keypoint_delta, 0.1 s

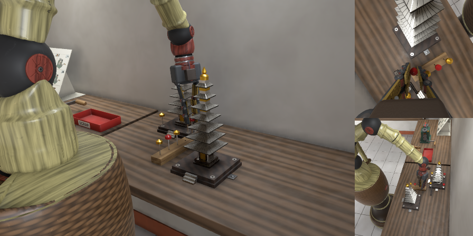R 27 389 1034, 8 98 -16, -93 2 -37, 20. Base. Camera 514, -2 35 94, 100 5 0

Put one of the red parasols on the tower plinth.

R519502465480501498516500512 B500500500
